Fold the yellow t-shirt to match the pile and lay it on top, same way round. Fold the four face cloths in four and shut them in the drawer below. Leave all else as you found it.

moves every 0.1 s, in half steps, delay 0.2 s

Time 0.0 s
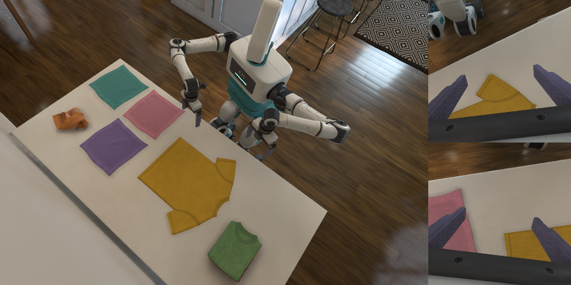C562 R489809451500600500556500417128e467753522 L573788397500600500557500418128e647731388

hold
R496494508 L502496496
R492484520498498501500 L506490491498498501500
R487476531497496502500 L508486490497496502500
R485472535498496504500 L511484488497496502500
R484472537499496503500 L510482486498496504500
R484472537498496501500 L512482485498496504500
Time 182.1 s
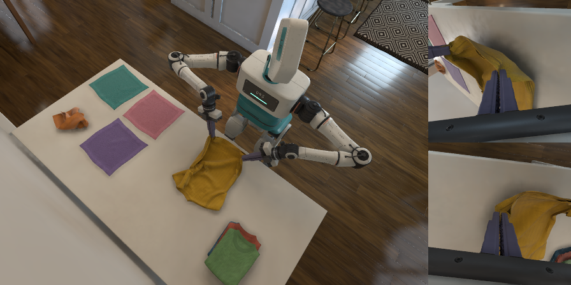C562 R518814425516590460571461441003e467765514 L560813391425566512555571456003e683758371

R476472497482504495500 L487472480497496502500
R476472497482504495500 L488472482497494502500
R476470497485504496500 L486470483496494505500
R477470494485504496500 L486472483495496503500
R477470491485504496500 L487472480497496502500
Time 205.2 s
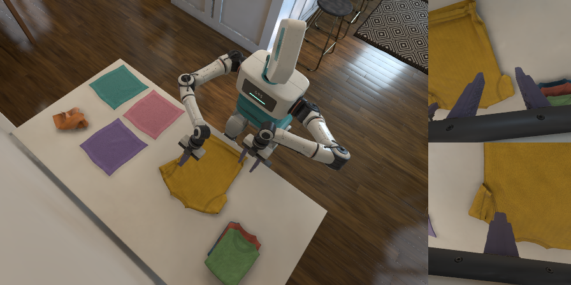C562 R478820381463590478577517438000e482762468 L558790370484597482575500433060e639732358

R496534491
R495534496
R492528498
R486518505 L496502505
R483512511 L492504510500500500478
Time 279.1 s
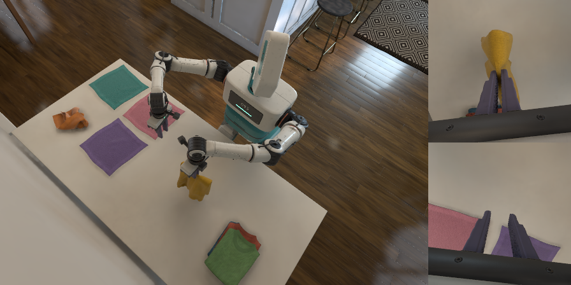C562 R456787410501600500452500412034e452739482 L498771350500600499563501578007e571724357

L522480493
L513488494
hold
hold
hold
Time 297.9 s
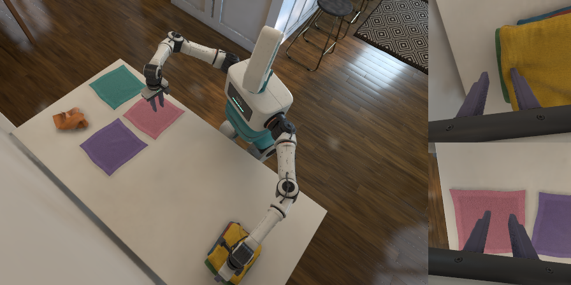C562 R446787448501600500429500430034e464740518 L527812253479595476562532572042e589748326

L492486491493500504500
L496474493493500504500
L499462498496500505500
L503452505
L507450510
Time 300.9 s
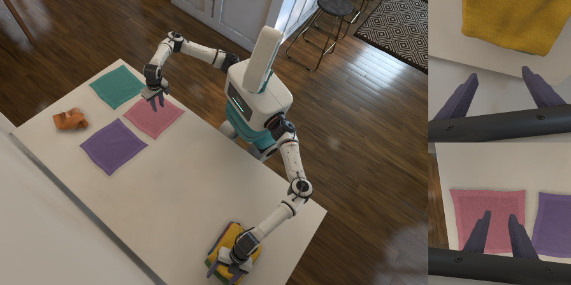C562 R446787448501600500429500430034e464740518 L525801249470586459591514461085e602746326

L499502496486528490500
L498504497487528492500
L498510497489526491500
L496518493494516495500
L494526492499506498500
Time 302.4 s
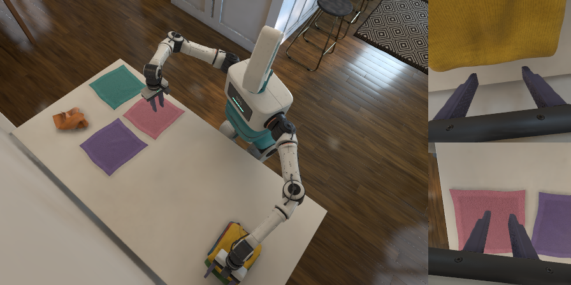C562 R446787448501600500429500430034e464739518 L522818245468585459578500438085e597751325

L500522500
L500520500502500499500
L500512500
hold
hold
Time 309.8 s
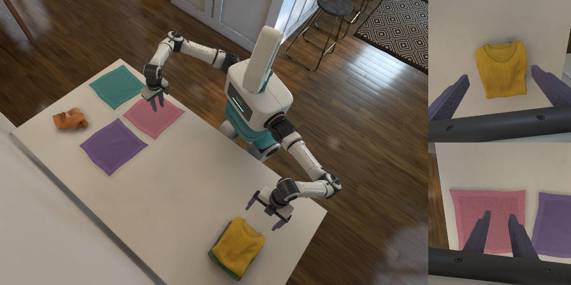C562 R447787447501600500428500430034e464739518 L566773305489598486579500439120e633749333

R514502481495502496500 L478508515504486499460
R513502479495504496500 L474508515504484499460e485486496
R511502478496504498500 L474508515506484501465e485488496
R513500477496504498500 L472510516507484500500e484492494
R515500475495504496500 L472508516507482500500
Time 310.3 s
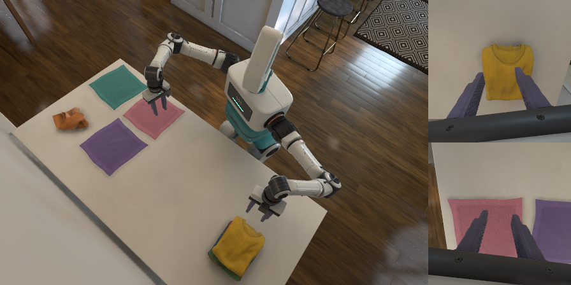C562 R450788442504600496426500432045e463740515 L560775309491599489587502451045e630744333

R515502475495504496500 L471510517507482500500
R516502474495504496500 L469508519506482501500e479490495
R518502473495504496500 L470510520507480500500
R517502472495504496500 L467512520508480502500
R515502473494504495500 L466510521508480502500
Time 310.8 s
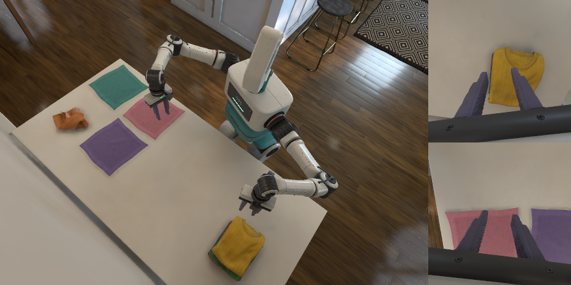C562 R454788435507599492424500435045e463740512 L552777315493600494594504468045e624741331

R517502472492504496500 L467510522507480500500
R517502472493504497500 L466510521507480500500
R519500470495504496500 L466512521507478500500
R519502470495504496500 L466512521507478500500
R517502472494504495500 L464510522508480502500
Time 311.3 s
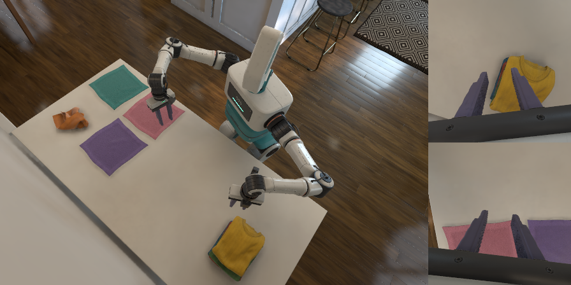C562 R460788426510598485421499439045e463741509 L541781321494600500599505490045e617736330

R517502472494506495500 L464510522508480502500
R517502472495506496500 L463510520507478500500
R519502470493504497500 L464510522507478500500
R517500472493504497500 L466510521507480500500e475484502
R517500472495504496500 L466510521508480502500e475484502
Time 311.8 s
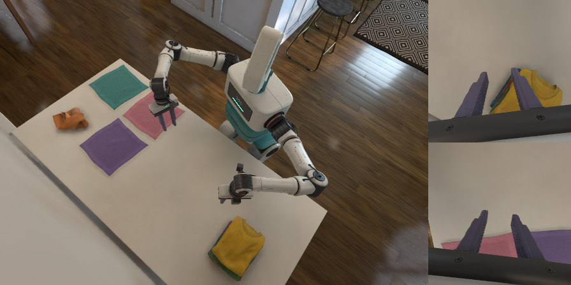C562 R464789418513597479418499443045e462742505 L531784327494600506599505511045e609733330

R517502472494504495500 L467510520507480500500
R515502473494504495500 L469512519507480500500
R515502475495504496500 L467510520507482500500
R516500474495504496500 L469508519507482500500
R515500475495504496500 L468508517506482501500
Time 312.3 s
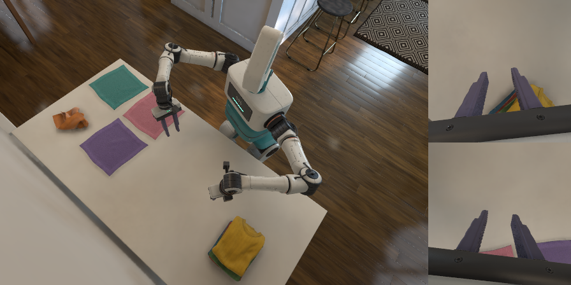C562 R468789411516595475416500446045e462743501 L523786332493599511596503528045e602729331

R513502477495504496500 L471508517506484501500
R513502477496504498500 L472508516506484501500
R513500479496504498500 L476508514506484501500
R511500480496502498500 L476508514506486501500
R511502480496502498500 L477506513504488499500
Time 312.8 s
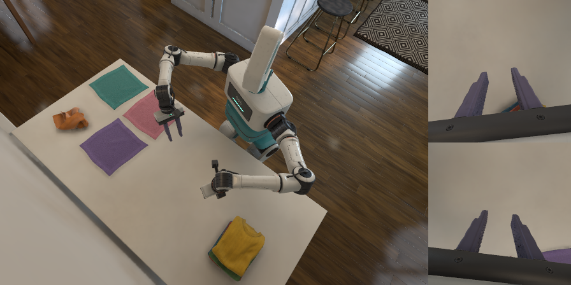C562 R472790405518594470414500449045e462744498 L515789336491598515590501543045e596729331

R510502483496502498500 L481506511504488499500
R506500491 L488504508
L497500502
hold
hold
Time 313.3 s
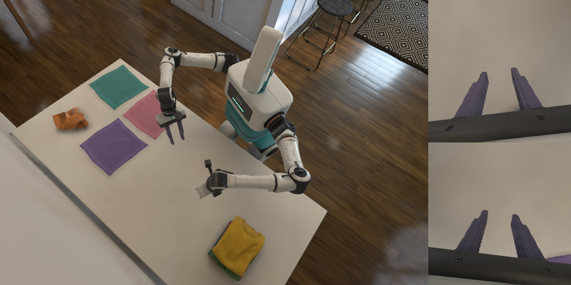C562 R474790401519593468414500450045e463745496 L511790339490598518587500550045e593728331

L500500500 B499500500
B491500500
B477500500
B462500500
B451500500
B447500500
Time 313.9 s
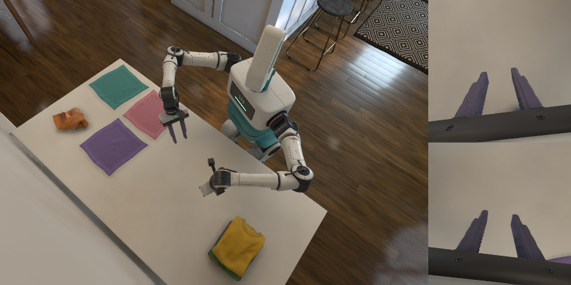C562 R482790406519593468414500450045e470745501 L519790343490598518587499550045e601728336

B451500499
B460500499
B473500500
hold
B500500496
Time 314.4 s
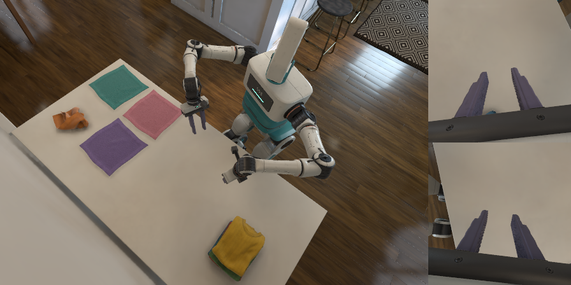C562 R503789419518593468413500450045e491745513 L540790356490598517587500550045e621728348

B502500488
B501500479
R502498503 B500500471
L498500501 B499500463
B499500456
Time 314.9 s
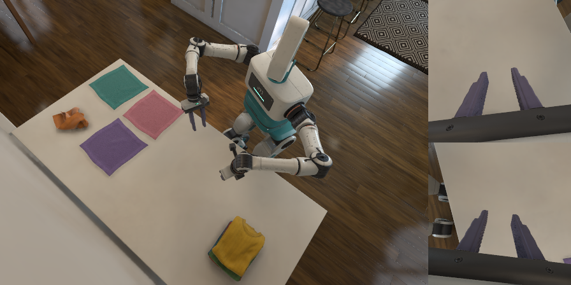C562 R500790425517593467411500455045e493745520 L533790360491598518590500545045e614728347

B500500449
R498500501 L498500501 B500500443
R498500501 B500500437
R499500503500502500500 B500500432
B500500427
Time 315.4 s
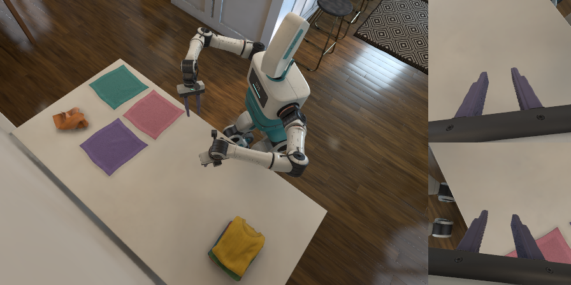C562 R490790451509593464403500477045e505745543 L507790381496598520597500523045e587728349

B500500424
B500500422
B500500420
B500500419
B500500420
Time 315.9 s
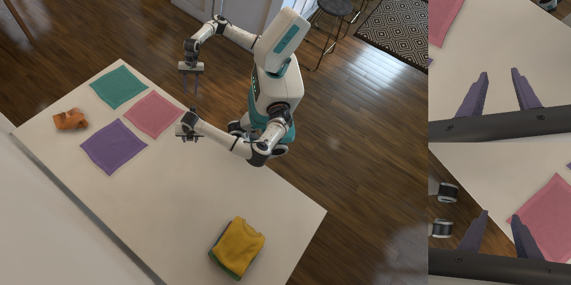C562 R487790484498593463400500504045e528745570 L485790411501598520600500496045e550728361

B500500421
B500500422
B500500425
B500500429
B500500434
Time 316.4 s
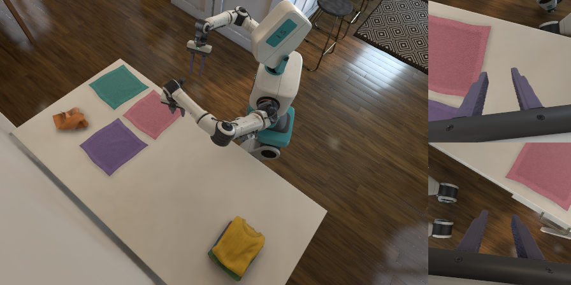C562 R496790523486593465407500537045e560745590 L470790455508598518593500464045e518728384

B500500439
B500500445
B500500451
R499500498 B500500458
B500500466
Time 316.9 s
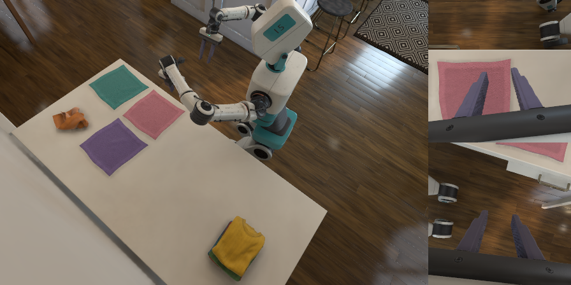C562 R507790544480593469416500554045e586745598 L468790483511598517584500446045e499728407

B500500474
L501500497 B500500483
R499500498500498500500 L499500496 B500500491
B501500497
B506500500
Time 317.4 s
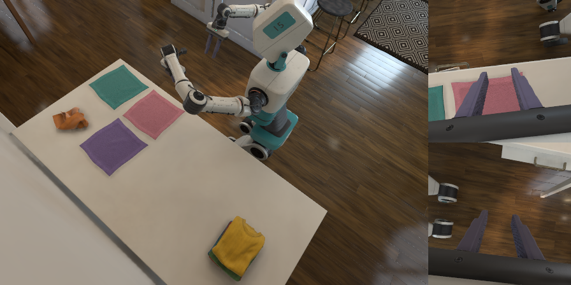C562 R513790553477593470421500561045e597745599 L469790495512598516579500439045e493728416

R500500500 B514500501
B521500500
B528500499
B534500499
B540500500
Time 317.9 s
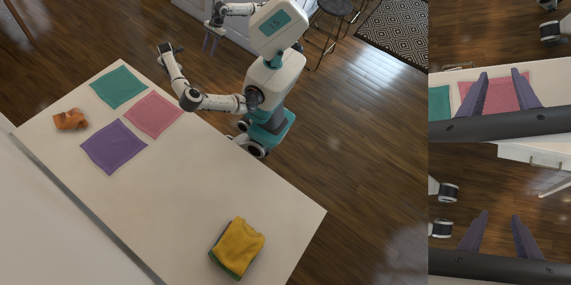C562 R505790559477593471421500561045e590745605 L461790501512598516579500439045e486729421

B545500500
B551500500
B556500500
B560500500
B563500500
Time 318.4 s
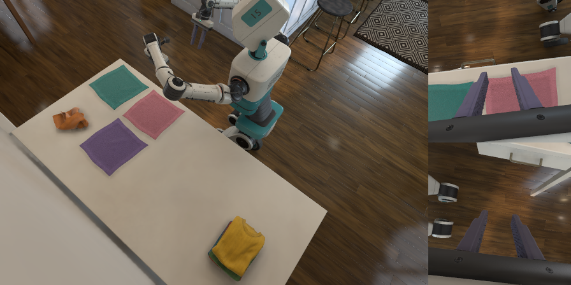C562 R486790574477593471421500561045e569745621 L442790516512598516579500439045e465729437

B566500499
B568500499
B570500500
B571500500
B571500500
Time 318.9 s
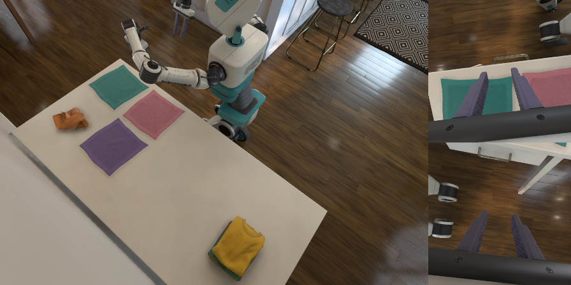C562 R456790597477593471421500561045e540745643 L412790539512598516579500438045e436728460

B570500500
B569500500
B567500499
B564500499
B561500500
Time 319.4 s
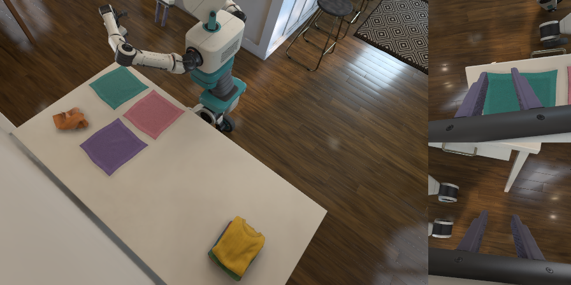C562 R426790621477593470421500561045e509745667 L381790563513598516579500438045e405728484

B557500500
B553500500
B548500500
B543500500
B536500499
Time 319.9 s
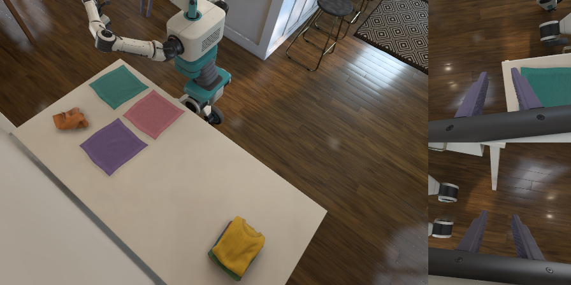C562 R401790640477593470421500561045e485745686 L357790582513598516579500438045e381728503

B530500499
B523500500
B517500500
B510500500
B504500501
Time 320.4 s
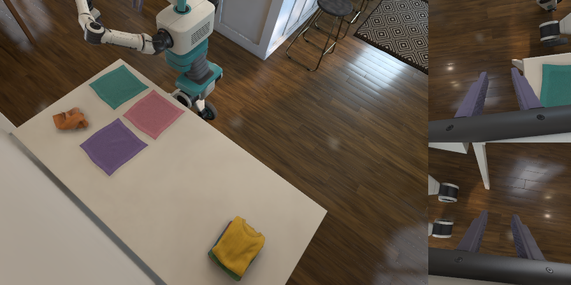C562 R389790649477593470421500561045e473745695 L345790591513598516579500438045e368729513

B500500505
B500500511
L500500500 B502500518
B503500524
R499500498 B504500531
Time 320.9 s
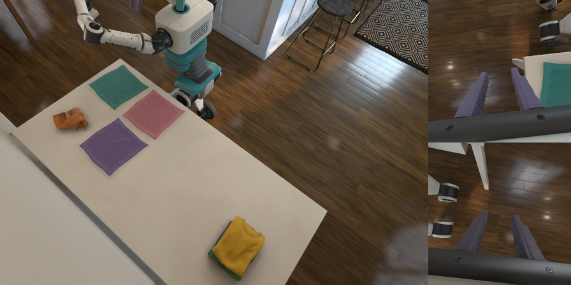C562 R386790647478593470419500559045e468745696 L344790588512598516581500441045e369728510

B504500537
R499500498 L499500498 B505500543
L501500497500498500500 B505500549
B506500554
B506500559
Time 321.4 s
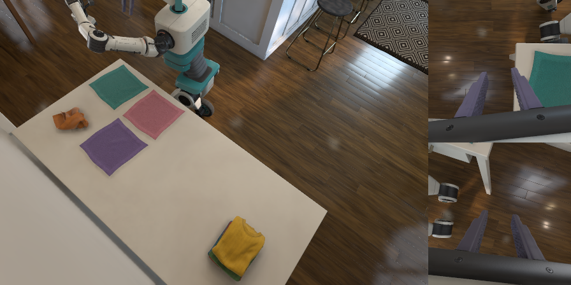C562 R373790630484593466410500544045e448745693 L341790565509598518590500456045e379729494

R499500498 B507500564
B507501568
L499500498 B507501571
B507501575
B508500578
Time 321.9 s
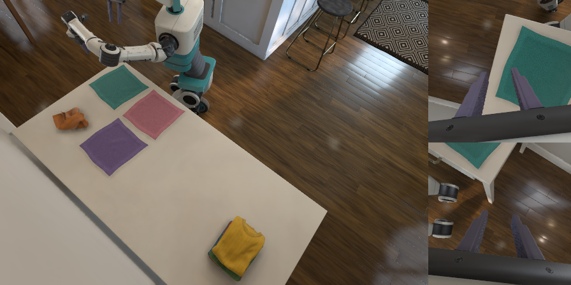C562 R359790602493593463402500520045e416745682 L345790530504598520598500481045e399729473

B509500580
B509500581
B508501582
B508501583
B509501583
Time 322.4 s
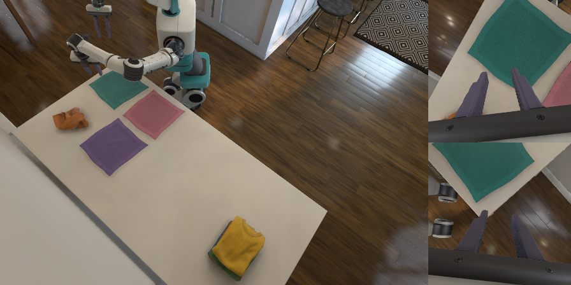C562 R352790564505593463401500488045e382745659 L361790492498598520599500512045e430729454

B509501582
B508501581
B508500579
B508500577
B508500574
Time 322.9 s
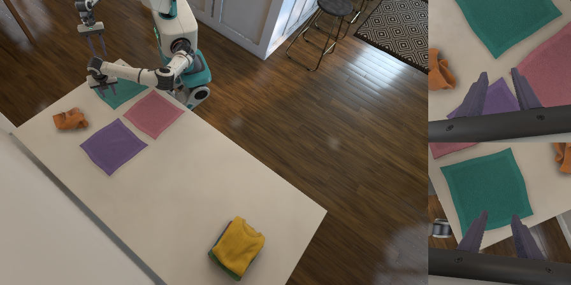C562 R358790526516593466409500458045e357745625 L388790461491598518591500542045e466729446

B507501571
B507501568
B506501563
B506500558
B506500553
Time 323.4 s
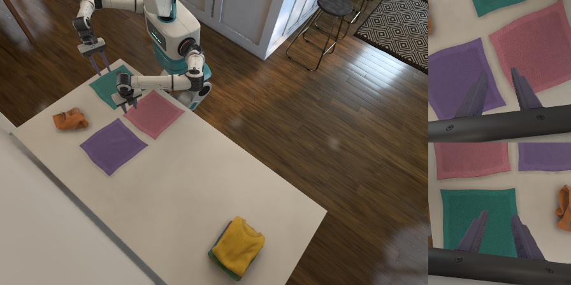C562 R369790500523593471422500438045e344745592 L415790443487598516578500563045e497729448

B505500548
L498500501 B504500543
B504500537
R498500501 B503500530
B502500523
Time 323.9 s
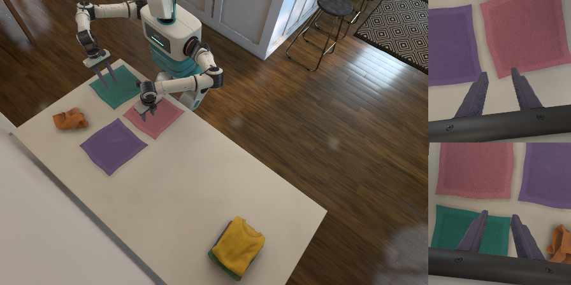C562 R382790482528593476434500425045e341745568 L437790435485598513566500575045e517729454

B502500516
R499500503 L498500501500502500500 B501500510
R498500501
hold
hold
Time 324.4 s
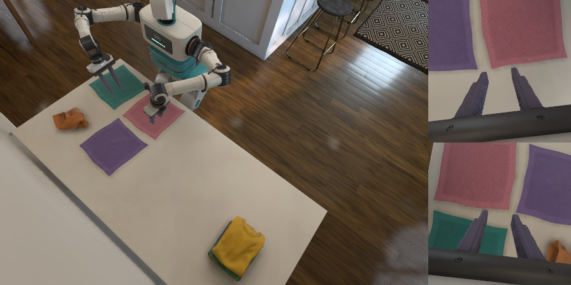C562 R387790477529593477438500421045e341745561 L444790433484598513562500578045e523729456

hold
hold
R503520491503500505488 L494520499499500498488
R509542482507500507500 L489542498499500496500
R511552478510500508500 L487552495499500496500
R509550477508500509500 L488550493498500497500
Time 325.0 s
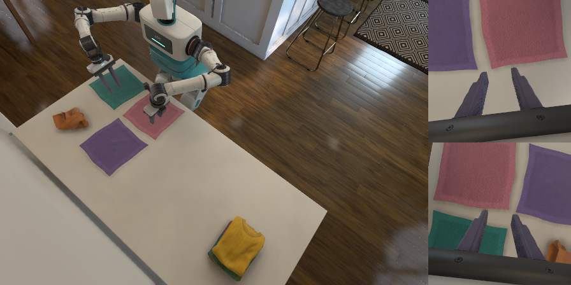C562 R388794476527594480438500421042e342746558 L443794433486598512562499578042e521730455

R510548479508500509500 L488548496498500497500
R510548479508500509500 L488548496498500497500
R509550477507500510500 L487548495498500497500
R510550479507500510500 L487548495499500496500e474506494
R510548479507500507500 L488548496499500496500
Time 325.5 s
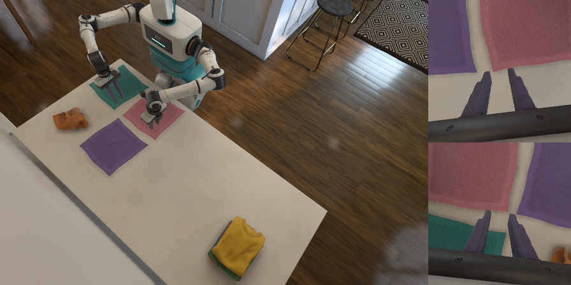C562 R390808469519597488438502421033e350749547 L439808432489599511562498578033e516733453

R510546479507500507500 L488546496498500497500
R508546480508500509500 L489546495498500497500
R506544484508500509500 L489544495498500497500
R505540489 L493540497
R504536492 L497536499
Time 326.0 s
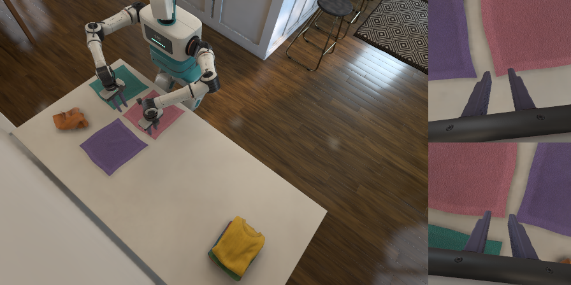C562 R392820464512599496438504421033e360753538 L436820430493599510562496578033e508736451

R502534496 L497532499
R501532497 L497530499e498524494
R500530500 L500528500e501522494
R500528500 L502528499e499516496
R500516500 L500516500e498510497
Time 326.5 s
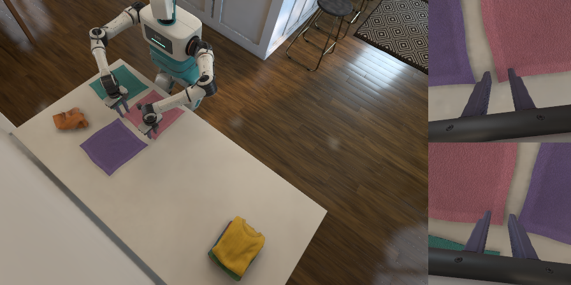C562 R393830463511599497438504421033e361758536 L435829430494599509562496578033e507742449

R500506500
hold
L500500500
hold
R500502500 L500504500
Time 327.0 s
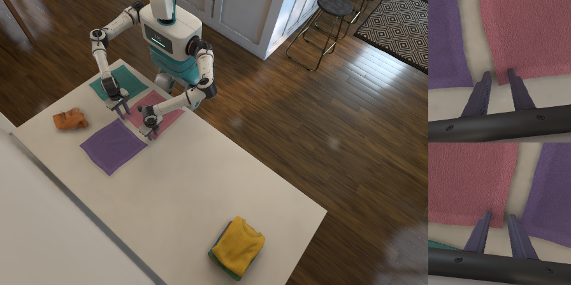C562 R393833463511599496438504421033e361759536 L435832430494599509562497578033e507743449

R500504500 L500506500
L500508500
R500502500 L500506500
R500502500 L500506500
R500504500 L500508500
R500504500
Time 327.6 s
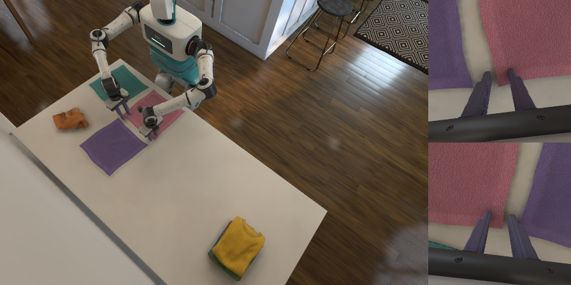C562 R393833463511599496438504421033e361760536 L435834430494599509562497578033e507744449

R500506500 L501508502
R500506500
hold
R500506500
hold
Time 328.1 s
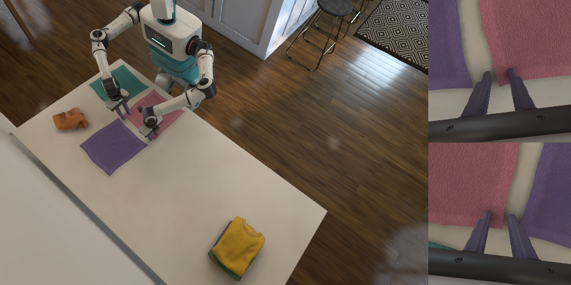C562 R393834463511599496438504421033e361760536 L435834430494599509562497578033e507744449

hold
R501506502500500500494 L501508502500500500495
R502506503 L504508502
R503506505501500502489 L505508504500500500490
R502506503 L506508505
R502506503500500500495 L506508505502498499485
R503506505 L506508505
R503508505500500500494 L506508505500500500479
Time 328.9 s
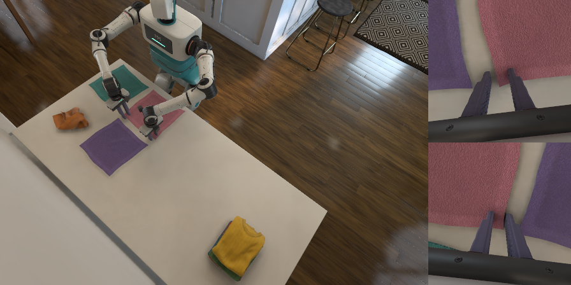C562 R394834464510599497438504422018e361760537 L436834431493599509562497578033e508743449

R504506507 L507508507
R504508507500500500493 L505508504500500500485
R503508505 L506508505
R504508507 L507508507
R504508507 L507508507
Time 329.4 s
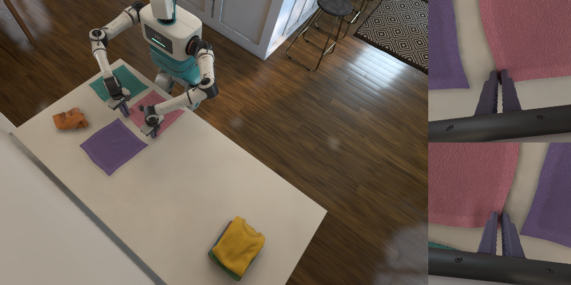C562 R395834465510599496438503422009e360759537 L437834432493599509562497579008e509743449

R502506506 L506510505502500499495
R501506504
hold
L504508502
hold
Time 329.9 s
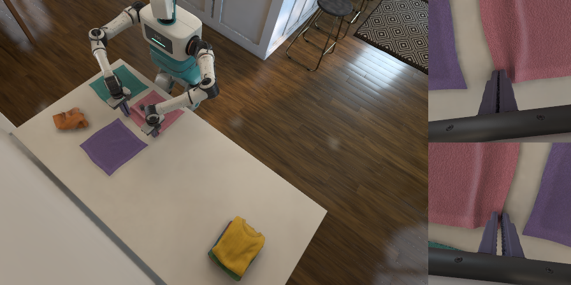C562 R395834466510599496438503422008e359759538 L437834433493599509562497579002e510743449

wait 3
R499504503503500501517 L503508501502500499523
R498502501 L503504501
R498500501 L503502501501500497500
R498498501500500500540 L502500499501500497540
R500494500500500500540 L502496499500500500540
R499488498498500501523 L501490502498500501522
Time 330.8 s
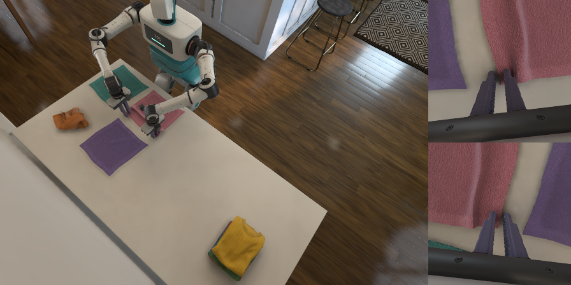C562 R395833466510599497438504422037e360759538 L438834433495599509562496579038e509743449

R500486500 L500486500
R500488500 L500486500
R501488502 L500488500
R503488501498500501500 L501490502498500501500
R501492502 L502492503
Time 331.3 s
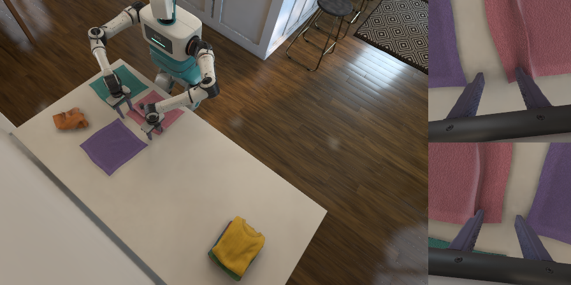C562 R395830466510599496438503422060e359757538 L438830433494599509562497579060e510742449

R501498502
hold
R501502502
hold
hold
R502488503501500502496 L502488506500500500496
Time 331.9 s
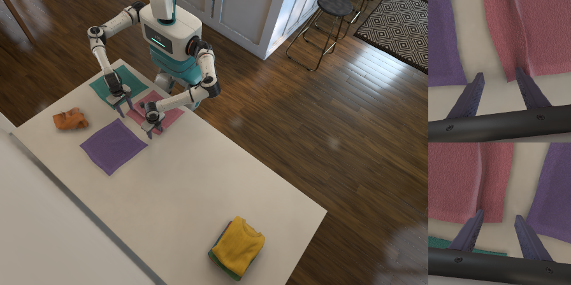C562 R396829467509599495438502422060e359757538 L438829433494599508562498579060e511741450

R506476508499498503500 L505476511499500503500
R512474514 L508472516498500504500
R515478519498500501500 L512478521
R524484528 L517486529
R530492537 L527490540500500500500
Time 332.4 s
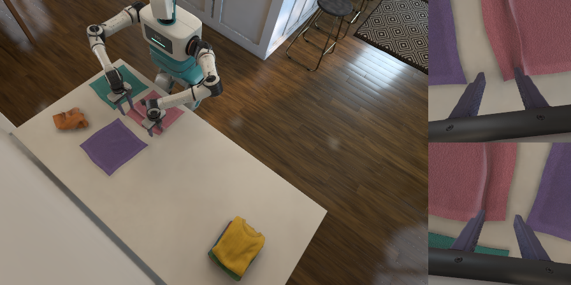C562 R398824469508600494438500421056e357753540 L440824437492599507562500579056e516739451

R535496544 L533496548
R538498549 L535500551
R537504547 L535504549
R534510542 L533508545
R527516532 L525516536
